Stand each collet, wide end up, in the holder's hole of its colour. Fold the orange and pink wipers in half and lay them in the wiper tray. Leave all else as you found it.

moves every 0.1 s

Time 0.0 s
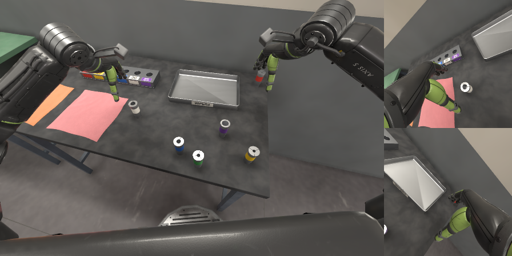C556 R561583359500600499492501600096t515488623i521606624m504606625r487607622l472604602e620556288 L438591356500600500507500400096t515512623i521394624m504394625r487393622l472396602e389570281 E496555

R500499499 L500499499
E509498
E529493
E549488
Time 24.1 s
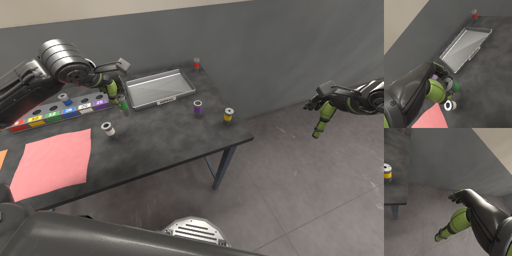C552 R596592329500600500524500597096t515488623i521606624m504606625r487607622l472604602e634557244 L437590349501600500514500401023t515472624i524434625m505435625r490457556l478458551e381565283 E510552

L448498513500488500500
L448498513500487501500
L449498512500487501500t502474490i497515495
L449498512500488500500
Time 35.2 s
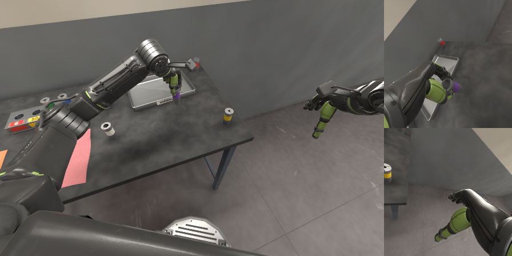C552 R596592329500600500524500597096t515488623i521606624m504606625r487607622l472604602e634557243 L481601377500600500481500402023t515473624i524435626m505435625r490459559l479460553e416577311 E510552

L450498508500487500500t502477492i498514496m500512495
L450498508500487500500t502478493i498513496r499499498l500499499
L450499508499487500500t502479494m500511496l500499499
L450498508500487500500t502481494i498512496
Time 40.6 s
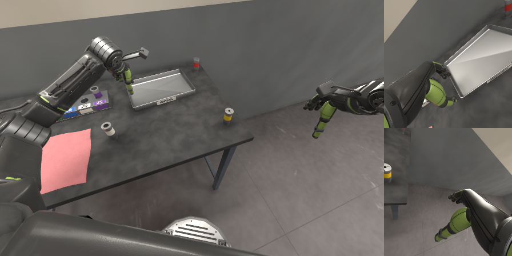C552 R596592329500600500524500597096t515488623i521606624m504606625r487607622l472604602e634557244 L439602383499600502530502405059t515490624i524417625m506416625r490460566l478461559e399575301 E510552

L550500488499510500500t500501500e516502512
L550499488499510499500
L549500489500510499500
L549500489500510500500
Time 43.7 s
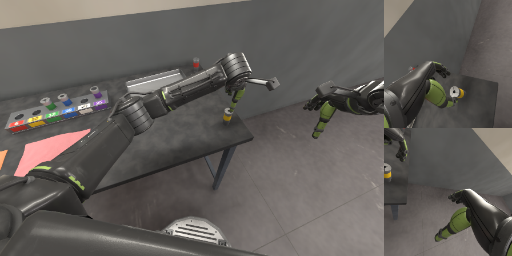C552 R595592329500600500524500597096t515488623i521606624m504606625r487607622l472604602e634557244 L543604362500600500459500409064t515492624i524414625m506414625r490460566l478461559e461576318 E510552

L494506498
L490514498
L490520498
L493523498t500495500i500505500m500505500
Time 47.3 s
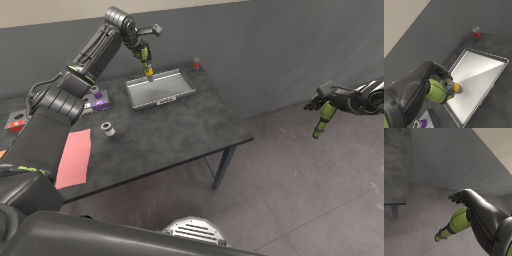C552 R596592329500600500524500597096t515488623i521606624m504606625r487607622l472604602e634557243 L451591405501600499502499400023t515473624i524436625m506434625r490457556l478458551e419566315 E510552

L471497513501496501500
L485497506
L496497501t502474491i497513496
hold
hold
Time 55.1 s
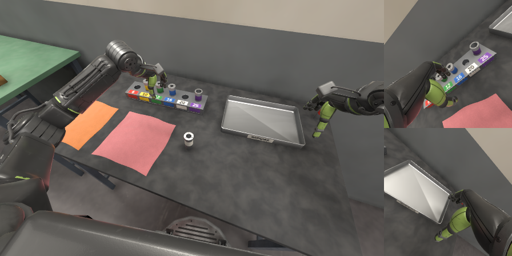C552 R596592329500600500524500597096t515488623i521606624m504606625r487607622l472604602e634557243 L468602375500600503459503409060t515491624i524416625m506416625r490459565l479461560e404578303 E510552

L527502458499517500500
L527502457498517500500t500502500i500498500m500498500r500501501
L527502458498517500500
L527502458499518500500t500502500
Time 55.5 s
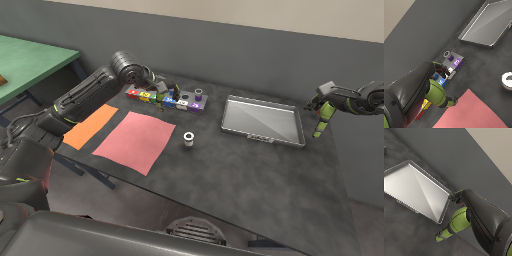C552 R596592329500600500524500597096t515488623i521606624m504606625r487607622l472604602e634557244 L480603357500600502437501423063t515492624i524414625m506414625r490460566l479461560e403581301 E510552

L527501458499518500500
L526501458499517500500
L526501459499516500500
L526501460499516500500e510503506
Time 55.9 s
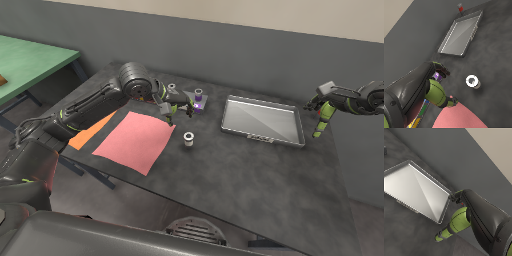C552 R596592329500600500524500597096t515488623i521606624m504606625r487607622l472604602e634557244 L493604339500600501419501442064t515493624i524414625m506414625r490460566l479461560e405583302 E510552

L521501466499514500500
L515500475500510500500
L508499486500506500500
hold
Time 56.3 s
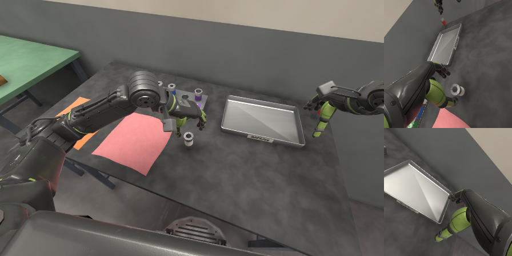C552 R596592329500600500524500597096t515488623i521606624m504606625r487607622l472604602e634557244 L500604328500600501410500456064t515493624i524414625m506414625r490460566l479461560e409584304 E510552

hold
hold
hold
hold
L498500500
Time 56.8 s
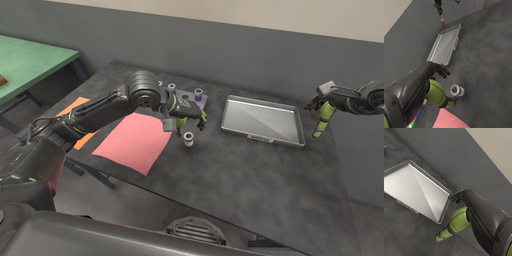C552 R596592329500600500524500597096t515488623i521606624m504606625r487607622l472604602e634557244 L500604328500600500410500456064t515493624i524414625m506414625r490460566l479461560e409584304 E510552

hold
hold
hold
L497506501
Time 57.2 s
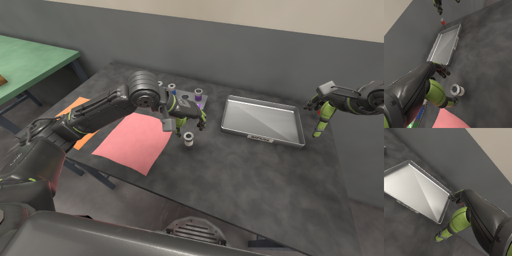C552 R596592329500600500524500597096t515488623i521606624m504606625r487607622l472604602e634557244 L500605328500600500410500456064t515493624i524414625m506414625r490460566l479461560e408584304 E510552

L496514502
L496520502
L497522501t500495500i500505500m500505500
L498521500t500490500i500504500r500500499l500500499
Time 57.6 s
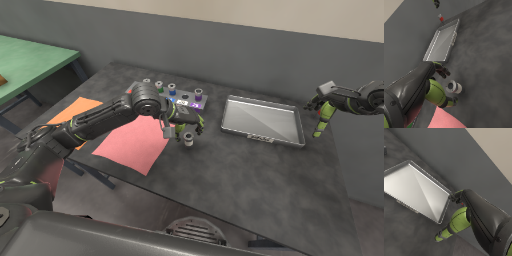C552 R596592329500600500524500597096t515488623i521606624m504606625r487607622l472604602e634557244 L498614329500600500410500456060t515491624i524416625m506416625r490460566l479461560e407587301 E510552

L498517499t500495500i500504500l500499500
L499510499t500489500i500512500m500512500l500499500
L499504499t500490500i500512500m500512500l500500501
Lt500490500i500512500m500512500r500500501
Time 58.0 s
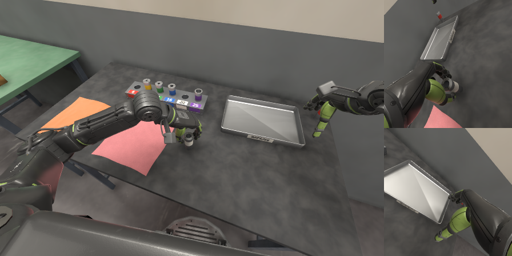C552 R596592329500600500524500597096t515488623i521606624m504606625r487607622l472604602e634557244 L498618329500600500410500456035t515478624i524428626m506428625r490460566l479461560e406589299 E510552

Lt500490500i500512500m500511500
Lt500491500i500506500m500505500
Lt500501500m501500500
L499498499t501487496i499507498m500507497r500500498l500500498
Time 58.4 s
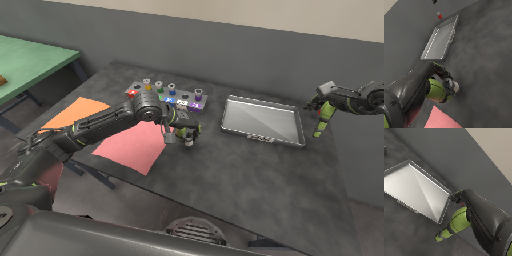C552 R596592329500600500524500597096t515488623i521606624m504606625r487607622l472604602e634557244 L498618329500600500410500456027t515475625i524433626m506433626r490460566l479461560e406589299 E510552

L499487500t503474490i498514495m500514494r500500497l501500497
L499473502500499500500t504464485i497519493m499518492
L499464509500497500500t504465485i497519493m499518492r500500497l501499497
L498464518500494500500t504464484i497521492m499520491r500500497
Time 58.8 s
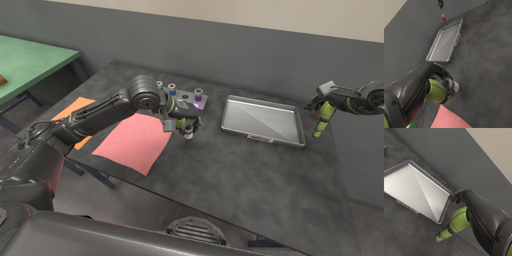C552 R596592329500600500524500597096t515488623i521606624m504606625r487607622l472604602e634557244 L498607332500600500412500453023t516472624i524434625m506434625r490460563l479460557e407586302 E510552

L497473528500489500500l501500498
L497485534500485500500t503466486i497520493m499518492r500500497l500500498
L496494540500483499500t503469488i497518494m499517493l500500498
L496497543501482499500t503471489i497517495m499516494r500499497l500500498
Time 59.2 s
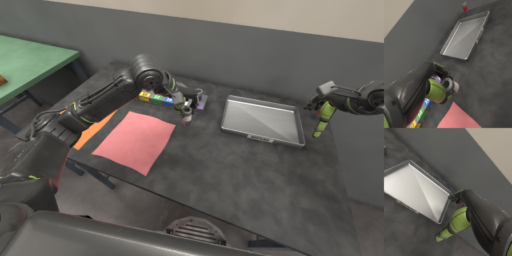C552 R596592329500600500524500597096t515488623i521606624m504606625r487607622l472604602e634557244 L497602349500600499425500434023t515472624i524435626m506435625r490460560l479460554e412582307 E510552

L495498544501482500500t503473490i498516495m500515494r500499497l500499498
L496498544501482500500t502474491i498515495m500514494l500499498
L496498544501482500500t502476492i498514496m500513495r500499498
L496497543501482500500t501478493i497513496m500512495l500499499
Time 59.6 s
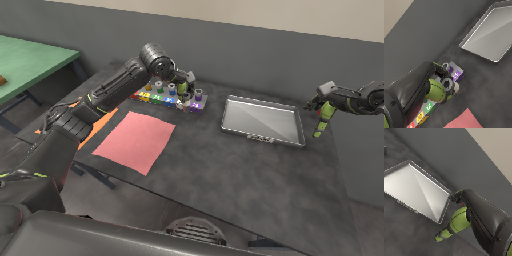C552 R596592329500600500524500597096t515488623i521606624m504606625r487607622l472604602e634557243 L495602368500600500446500416023t516473624i525435626m506435626r490459557l478459552e419580311 E510552

L496498543501482500500t501478493i497512496r499499499l500499499
L496498544501482500500t501479493r499498499
L496498542501482500500m499511495
L496499539501483500500
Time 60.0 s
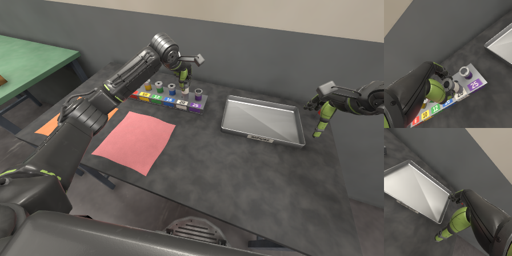C552 R596592329500600500524500597096t515488623i521606624m504606625r487607622l472604602e634557243 L493602388500600499471499404023t515473624i524435626m506435625r490457556l478458551e429577316 E510552

L496504529501488500500t502475492i498513496m500512495e518491507
L497507518501493500500t503472490i498514495m500513494
L498504509t503471489i498515495m500514494
hold
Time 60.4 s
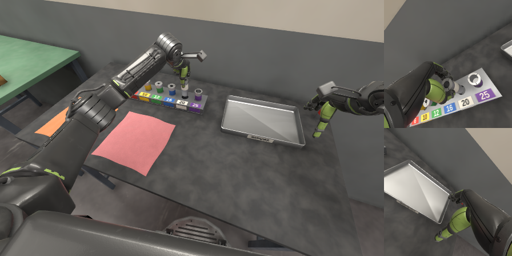C552 R596592329500600500524500597096t515488623i521606624m504606625r487607622l472604602e634557243 L493605395500600500480500402023t515473624i524435625m506435625r490457556l478458551e435575318 E510552

hold
Lt503472490
L498500499
L498504499501500500500t503474491i497514496m499513495
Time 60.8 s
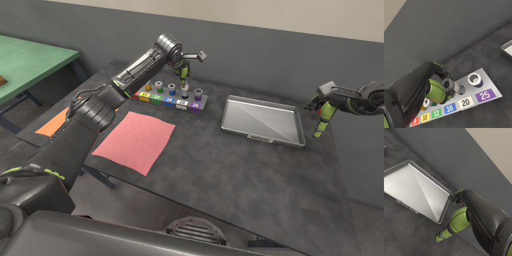C552 R596592329500600500524500597096t515488623i521606624m504606625r487607622l472604602e634557243 L492605395500600500479500402023t515473624i525435625m506435625r490457556l478458551e435575318 E510552

L498510500502500500500
L498515499t502475492i497513496m500512495
L499517499
L499516499t502477493
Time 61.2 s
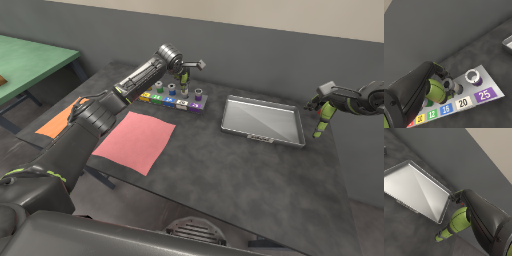C552 R596592329500600500524500597096t515488623i521606624m504606625r487607622l472604602e634557243 L492612395500600502479502402023t515473624i523435626m506435625r490457556l478458551e434578317 E510552

L499515499i499513496m500511496
L498509500t502477493i499512496
hold
L499499499
Lt502476492
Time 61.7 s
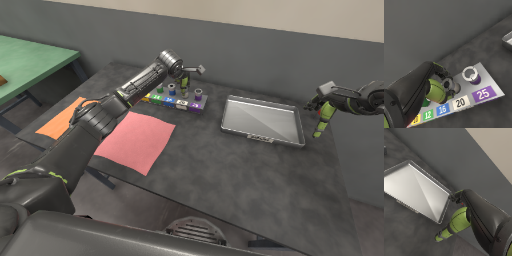C552 R596592329500600500524500597096t515488623i521606624m504606625r487607622l472604602e634557243 L492616396500600502479502402023t515474624i525436626m506435625r490457556l478458551e434580316 E510552

hold
Rr500499500
Ri501500500m501500500r500480501l501492504
Ri502500500m502500500r501448487l503463506
Rr502437457l507439486
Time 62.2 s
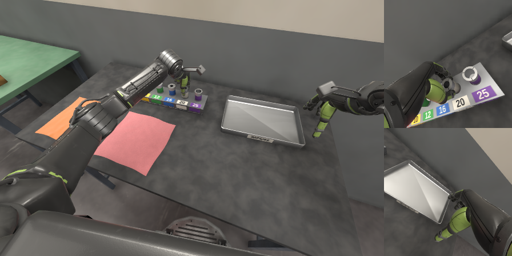C552 R596592329500600500524500597096t515488623i522605624m505606625r488569617l473581609e634557243 L492616395500600502479502402023t515474624i525436626m506435625r490457556l478458551e434580316 E510552

Ri502500500r502457447l506445457
Rr502485460l504473453
Rr501498486l501496471
Rr500500498l500501491
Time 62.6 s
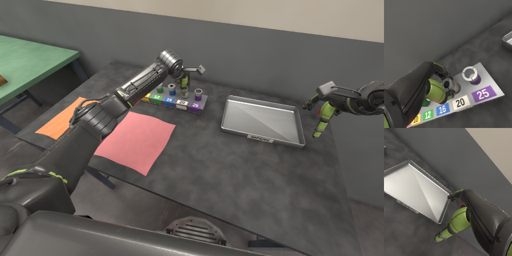C552 R596592329500600500524500597096t515488623i524605624m506606625r490540569l479539562e634557243 L492616395500600502479502402023t515474624i525436626m506435625r490457556l478458551e434580316 E510552

R500499500t500501500i500498501r500500497l501500497 L499500499t502481494i498509497m499509496
R509501506500503500500t500505501i500496501m500497500l500500498 Lt500494499i499503499m500503499
R520503514500506500500t500504501i500494501m500495500l500500499 L498501500t500501500i500499500m500499500
R529506522500508500500t500504501 L498500500t500503500i500497500m501497500
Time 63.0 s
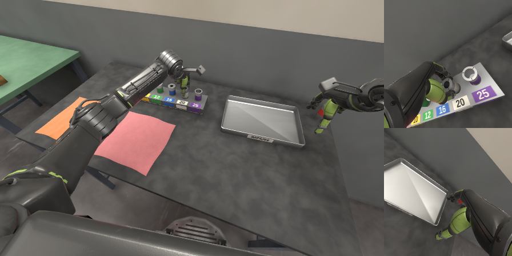C552 R602593334500600500530500595095t515492624i524600626m506603625r490540566l479539559e634558245 L492616396500600502479502402026t515476625i525434626m506434626r490457556l478458551e434580316 E510552

R535507526500510500500t500507501m500498500 L499496499t500504500i500495500m500495500
R538507527500511500500t500519503i499494502m500493501r500500498l500501498 L499485499t500514500i500483500m500484500r500502504l501502502
R539507527501511499500t500505500i500495500m500495500r500501500l501500500 L498473498t500512500i499486500m500487500r500501504l500501503
R538507527501511499500t500501499i500497500m500495500l500500501 L492465493500499500500t500507500i499491500r500502507l501502506
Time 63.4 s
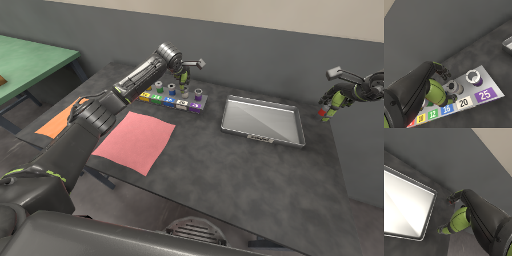C552 R619597346500600500545500589077t515503626i523594627m506597626r490540566l479539559e632560250 L492608395500600502480502402053t515487625i524419626m507420626r490459559l478460553e434578317 E510552

R538507527501511499500m501496499r500500501 L485463487
R538506527501512499500t500501499i500498499m501495500 L473473479500498500500i500501500r500500504l500500502e472494495
R538506528501512499500t500504500i500492500m500495500 L464486471499497500500r500500502l500500502e462499489
R538506528501511499500t500505500i500497499m500495500 L460493468499497500500r500500502
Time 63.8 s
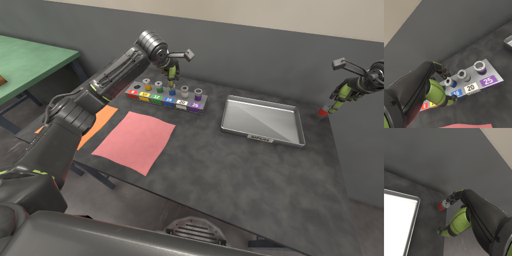C552 R637601359500600500560500580073t515503624i524590626m506591625r490540566l478539560e627562261 L480598385500600502483502401053t515487625i524420626m507419625r490459564l478460557e422575314 E510552

R537506527501510499500t500505500i500496500m500495500 L460493468499497500500l501501503
R531505522501509499500t500506500m500497500r500500499l501500499 L461493467499497500500r500500502l500500501
R523504516501507499500t501517499i500491500m500492499r500500497l501500497 L461494467499497500500l500500501
R512500508501504499500t500505500i500497500m500497500r500500499l500500499 L461494467499497500500
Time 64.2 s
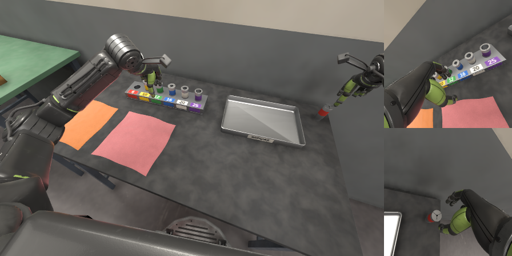C553 R649604368500600500569500572055t516515624i524584625m506584625r490540565l479539558e620561273 L463596371500600502488502401053t515487625i524420626m507419625r490459566l478461559e404576304 E510552

Rt500496500i501500500m500501500r500500501l500500501 L461493467498497500500
R499498499i500503500 L461493467498497500500
Rm500502500 L462493469499497500500
L468494474
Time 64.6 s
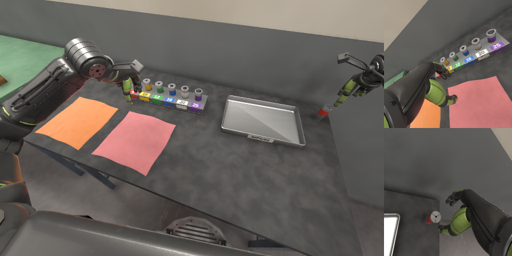C552 R650604368500600500570500572064t515507624i524586625m506587625r490540566l479539560e619561274 L447593357500600501492501400053t515487625i524420626m507419625r490459566l478461560e389573291 E510552

L477496481499498500500
L488498490
L496499496
hold
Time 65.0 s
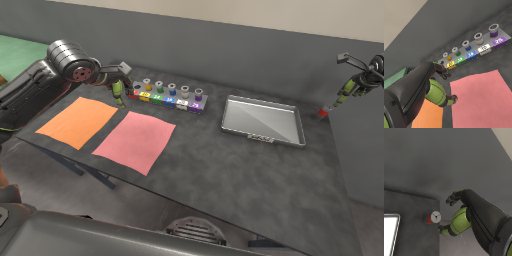C552 R650604369501600500570499572064t515507624i524586625m506587625r490540566l479539560e619561275 L443592354500600500494500400053t515487625i524420626m507419625r490459566l478461560e383570285 E510552

hold
R496506499
R492514500
R492520500
